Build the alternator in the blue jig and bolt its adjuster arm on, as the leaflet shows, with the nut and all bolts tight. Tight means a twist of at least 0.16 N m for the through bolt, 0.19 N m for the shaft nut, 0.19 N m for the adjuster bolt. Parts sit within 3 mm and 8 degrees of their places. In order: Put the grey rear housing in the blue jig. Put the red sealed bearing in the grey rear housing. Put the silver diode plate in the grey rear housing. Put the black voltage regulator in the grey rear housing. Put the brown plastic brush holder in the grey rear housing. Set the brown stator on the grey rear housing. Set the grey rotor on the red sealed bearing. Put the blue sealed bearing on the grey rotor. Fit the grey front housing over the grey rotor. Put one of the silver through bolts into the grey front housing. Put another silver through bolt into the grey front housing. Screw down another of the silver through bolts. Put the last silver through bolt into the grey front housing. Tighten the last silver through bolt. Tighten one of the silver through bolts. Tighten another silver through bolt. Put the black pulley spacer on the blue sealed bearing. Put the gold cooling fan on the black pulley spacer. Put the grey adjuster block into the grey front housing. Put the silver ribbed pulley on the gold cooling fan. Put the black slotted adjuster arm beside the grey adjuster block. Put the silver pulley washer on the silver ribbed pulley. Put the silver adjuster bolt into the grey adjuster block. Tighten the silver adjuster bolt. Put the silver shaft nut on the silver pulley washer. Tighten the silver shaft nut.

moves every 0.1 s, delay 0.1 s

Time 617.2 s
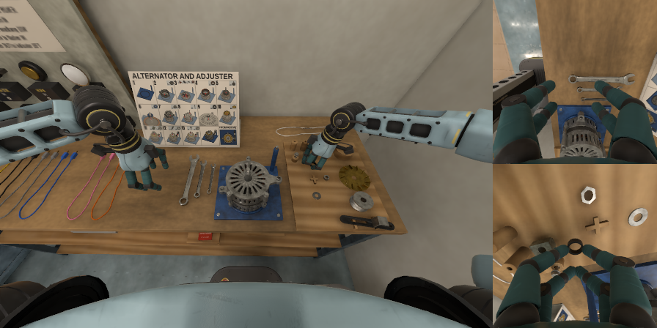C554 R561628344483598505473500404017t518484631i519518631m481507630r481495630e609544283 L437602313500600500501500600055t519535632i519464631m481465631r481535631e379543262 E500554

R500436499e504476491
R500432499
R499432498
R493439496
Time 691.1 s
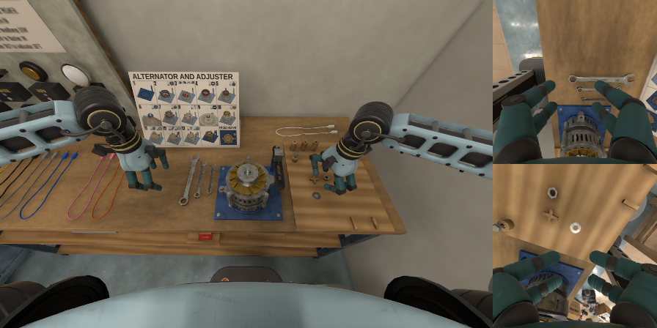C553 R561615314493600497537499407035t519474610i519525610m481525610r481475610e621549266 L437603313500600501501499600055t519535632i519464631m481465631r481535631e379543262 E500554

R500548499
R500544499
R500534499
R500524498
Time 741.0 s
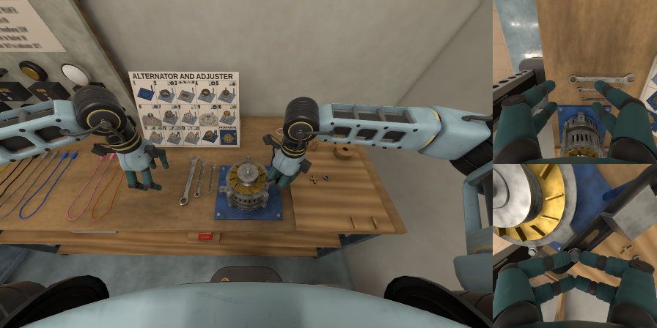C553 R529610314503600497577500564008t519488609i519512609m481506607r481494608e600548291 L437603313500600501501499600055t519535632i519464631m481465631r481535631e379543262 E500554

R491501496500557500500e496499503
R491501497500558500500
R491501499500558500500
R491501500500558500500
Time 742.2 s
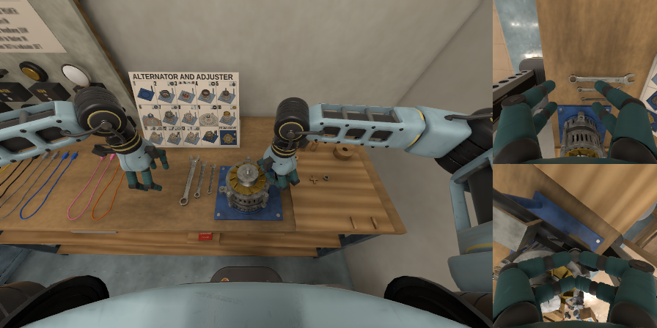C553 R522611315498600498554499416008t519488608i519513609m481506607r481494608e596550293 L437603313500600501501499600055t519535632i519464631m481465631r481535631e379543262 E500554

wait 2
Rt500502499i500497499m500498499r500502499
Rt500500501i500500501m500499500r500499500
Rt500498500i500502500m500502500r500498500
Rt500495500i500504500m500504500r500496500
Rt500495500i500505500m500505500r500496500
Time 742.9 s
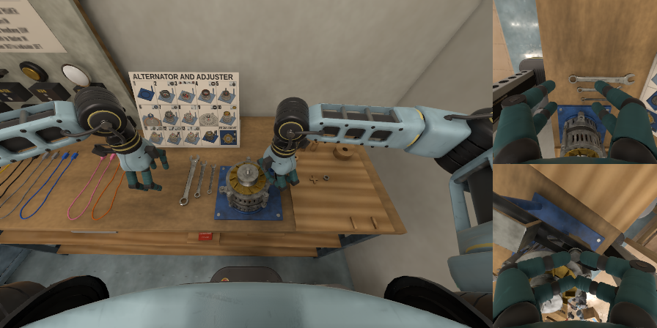C553 R522611315498600498553500415011t519487609i519514609m481507608r481492608e596550293 L437603313500600501501499600055t519535632i519464631m481465631r481535631e379543263 E500554

Ri500504500
Rt500499500i500502500m500504500r500496500
Ri500499500m500505500r500495500
Rm500505501r500495501
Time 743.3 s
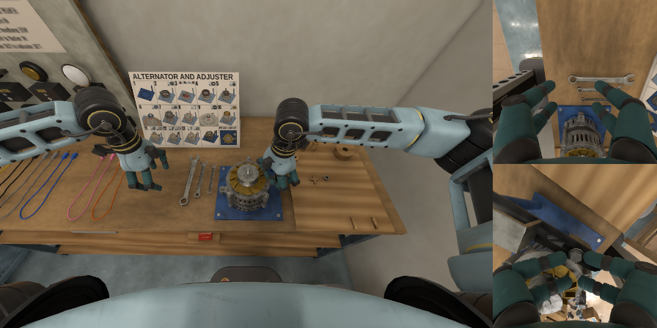C553 R522611315498600498553499415019t519483609i519518609m481512608r481488608e596550293 L437603313500600501501499600055t519535632i519464631m481465631r481535631e379543262 E500554

hold
R501499498500495500500e500497501
R502498497500487500500e501496499
R503497495500472500500
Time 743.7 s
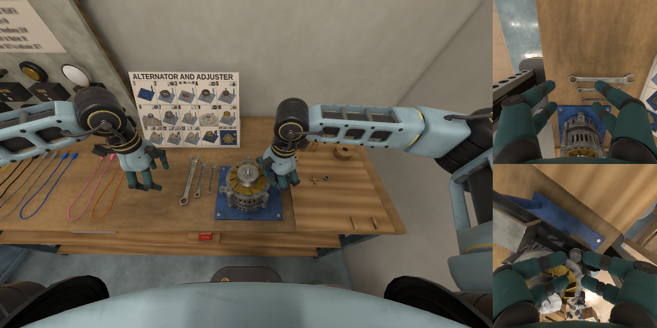C553 R522611315498600498558499418017t519483609i519517609m481516609r481484609e596550293 L437603313500600501501499600055t519535632i519464631m481465631r481535631e379543262 E500554

R506496492500454500500
R509496492500439501500
R511496493500431501500
R512497496500427500500
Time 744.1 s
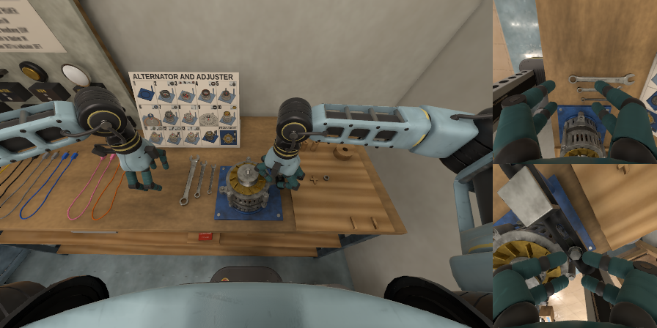C553 R524610313499600497590500456017t519483609i519517609m481516609r481484609e598549292 L437603313500600501501499600055t519535632i519464631m481465631r481535631e379543262 E500554

R513498498500426500500e505497496
R513499501500426500500e506496496
R512500504500427500500
R509500505500435500500
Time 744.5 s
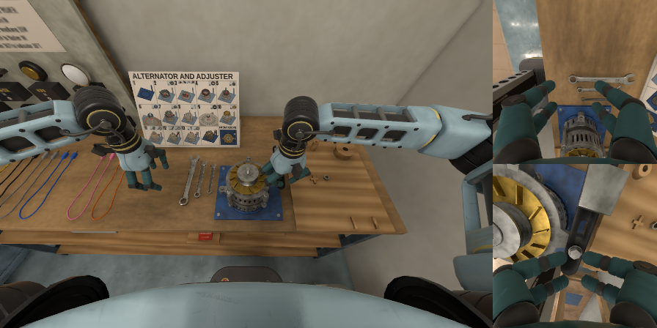C553 R528609313501600497593500537017t519483609i519517609m481516609r481484609e600548291 L437603313500600501501499600055t519535632i519464631m481465631r481535631e379543262 E500554

R507501505500449500500
R504501504500466500500
R502500502500481500500
R501500500
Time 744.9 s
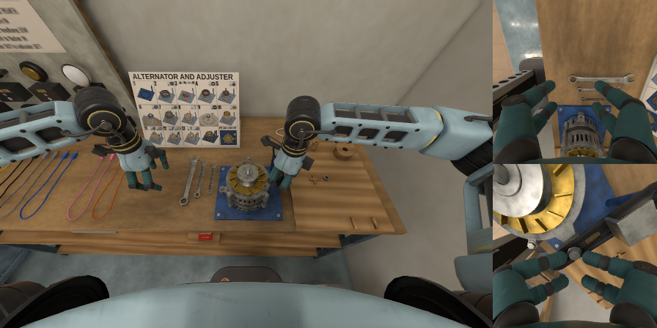C553 R530610315503600498559500581017t519483609i519517609m481516609r481484609e601548290 L437603313500600501501499600055t519535632i519464631m481465631r481535631e379543262 E500554

hold
hold
hold
R501499499500501500500t500505500i500495500m500495500r500505500
hold
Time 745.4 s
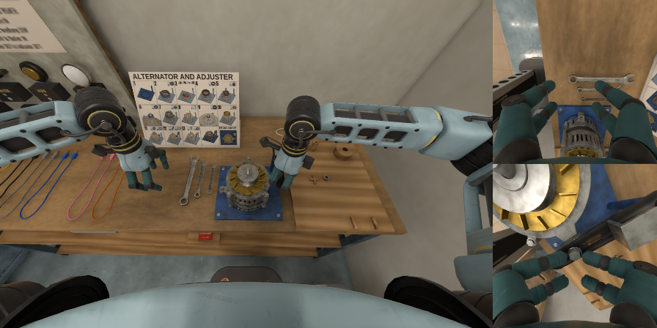C553 R530610315503600498555500583017t519483609i519516609m481516609r481484609e601549290 L437603313500600501501499600055t519535632i519464631m481465631r481535631e379543262 E500554

Rt500505500i500495500m500495500r500505500
Rt500501500i500499500m500499500r500501500
Rt500502498i500496497m500496497r500504497
R501500498500502500500
R500500497500509500500t500503499i500496498m500496498r500504498
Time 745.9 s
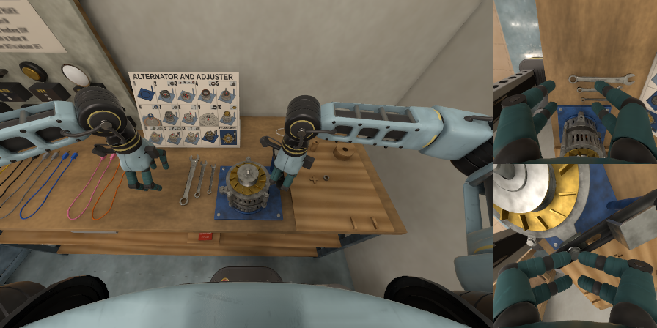C553 R530610315503600498556500583006t519489608i519511608m481510608r481490608e601548290 L437603313500600501501499600055t519535632i519464631m481465631r481535631e379543262 E500554

R499500496500520500500i500497499m500497499r500503499
R496500494500538500500t500502499i500496498
R494501492500555500500t500503499i500495498m500497499r500503499
R491501493500566500500t500504498i500494496m500497498r500503498e495499503
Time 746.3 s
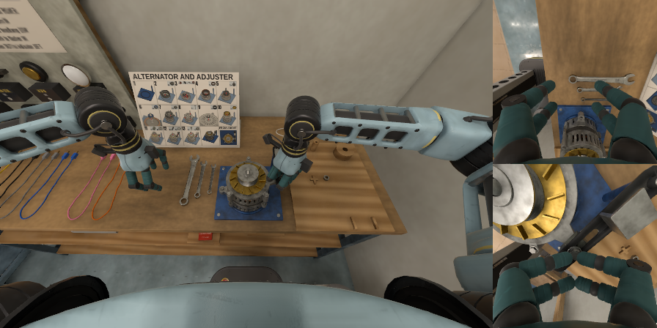C553 R530610314502600497577500564004t519490608i519510608m481507606r481493607e601549290 L437603313500600501501499600055t519535632i519464631m481465631r481535631e379543262 E500554

R489501494500571500500i500493496m500496498r500504498
R488501497500572500500t500505498
R488501499500573500500m500496498r500504498
R489501502500573500500t500504498m500497498r500503498
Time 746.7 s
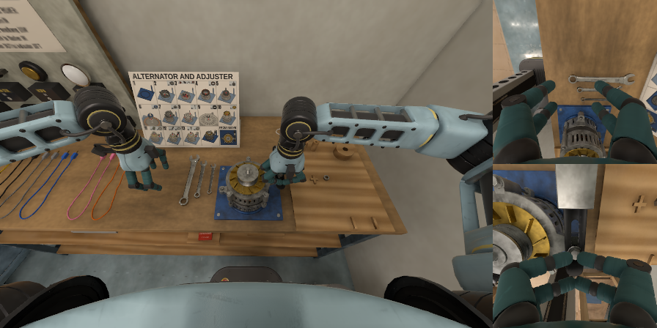C553 R526609313500600497600500490004t519490608i519510608m481506606r481494606e599548291 L437603313500600501501499600055t519535632i519464631m481465631r481535631e379543262 E500554

R490501504500570500500t500503498i500494497m500498499r500502499
R493501505500558500500i500495497m500499499r500501499
R495501504500544500500t500502499i500496498m500499500r500501500e495500503
R498501502500527500500m500500501r500501500e499499501
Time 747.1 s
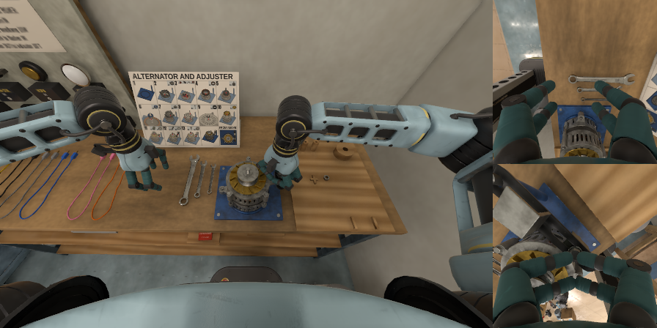C553 R523609314498600498566500425004t519490608i519510608m481506607r481494607e597549292 L437603313500600501501499600055t519535632i519464631m481465631r481535631e379543262 E500554

R499501501r500500501
hold
Rm500500499r500500499
Rt500501499i500497498r500500499
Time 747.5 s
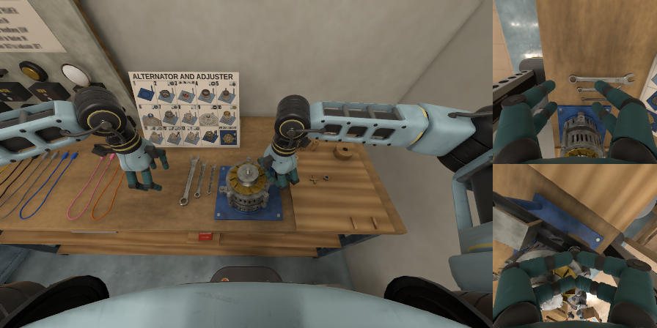C553 R523610315498600498553499415004t519490608i519510608m481507608r481493608e597549293 L437603313500600501501499600055t519535632i519464631m481465631r481535631e379543262 E500554

Ri500497499
Rt500501500i500499499m500499500
Rt500500501i500500501m500500501r500500501
Rt500498500i500502500m500502500r500498500
Rt500495500i500505500m500505500r500496500
Rt500493500i500507500m500508500r500492500
Rt500495501i500507501m500507501r500493501
Ri500503501m500505501
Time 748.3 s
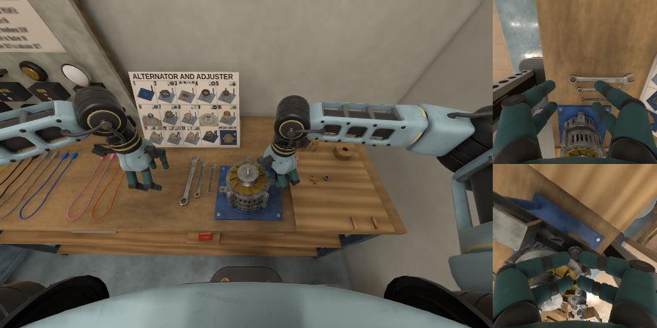C553 R522610315498600498553499415012t519486608i519514608m481511608r481489608e597549293 L437603313500600501501499600055t519535632i519464631m481465631r481535631e379543262 E500554

Rm500503501r500497501
R501499498500495500500
R502498497500487500500
R503498495500472501500
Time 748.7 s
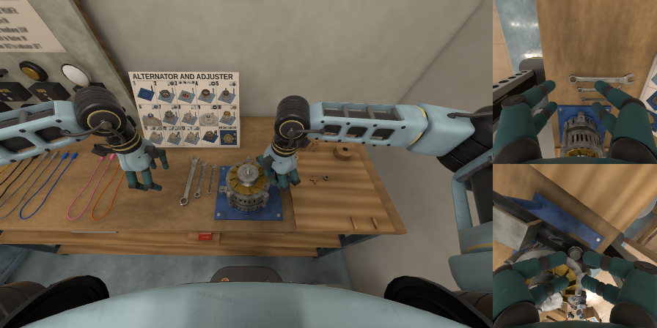C553 R522610315498600498554499416017t519483609i519517609m481516609r481484609e597549293 L437603313500600501501499600055t519535632i519464631m481465631r481535631e379543262 E500554

R506498493500454501500
R508499492500439500500
R511500493500431500500e506498496
R513500496500427500500e506497496
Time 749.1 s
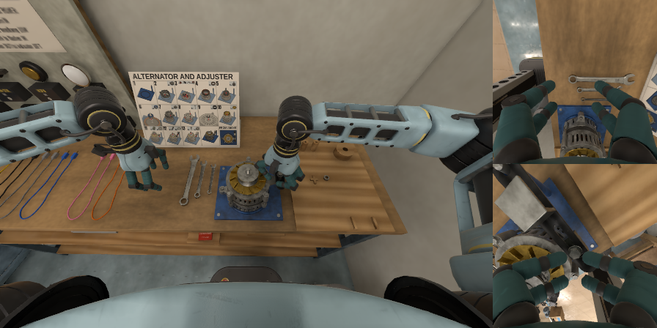C553 R524609313499600497589500455017t519483609i519517609m481516609r481484609e598549292 L437603313500600501501499600055t519535632i519464631m481465631r481535631e379543262 E500554

R514500499500426500500e505496496
R513500501500426500500
R512500504500426500500
R509500505500435500500
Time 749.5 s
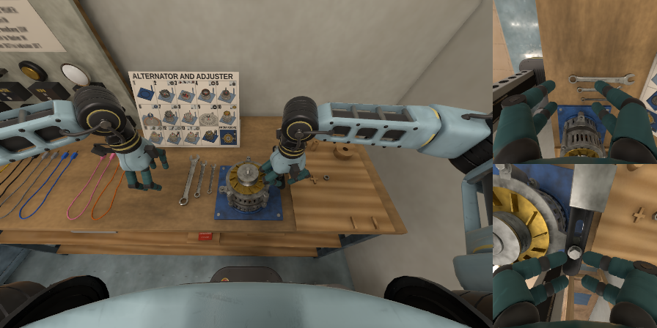C553 R528609313501600497596500527017t519483609i519517609m481516609r481484609e600548291 L437602313500600501501499600055t519535632i519464631m481465631r481535631e379543262 E500554

R506500505500449500500
R504500503500466500500
R502500501500481500500
hold
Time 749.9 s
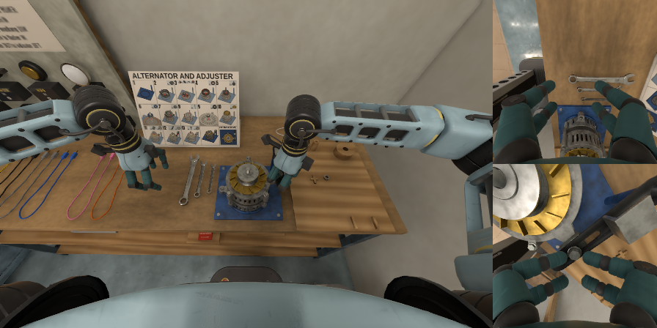C553 R530609315503600498559500581017t519483609i519517609m481516609r481484609e601548290 L437602313500600501501499600055t519535632i519464631m481465631r481535631e379543262 E500554

hold
hold
hold
R501500499t500505500i500495500m500495500r500505500
hold
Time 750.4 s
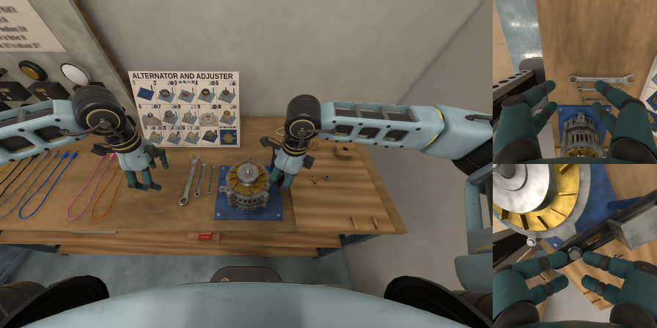C553 R530609315503600498556500583017t519483609i519517609m481516609r481484609e601548290 L437602313500600501501499600055t519535632i519464631m481465631r481535631e379543262 E500554

Rt500505500
Rt500502500
Rt500502499i500496498m500496498r500504498
R501500499500502500500t500502498r500503498
R500500498500509500500t500503498i500496498r500503498
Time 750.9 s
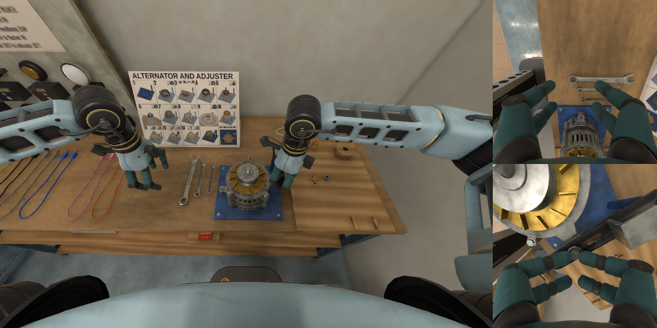C553 R530609315503600498556500583007t519488609i519512609m481511608r481489608e601548290 L437602313500600501501499600055t519535632i519464631m481465631r481535631e379543262 E500554

R499500496500520500500m500498499r500502499
R496500494500538500500m500498499r500502499
R494501493500555500500t500503499i500496498m500498499r500502499
R491501493500566500500m500497499r500503499e496499503
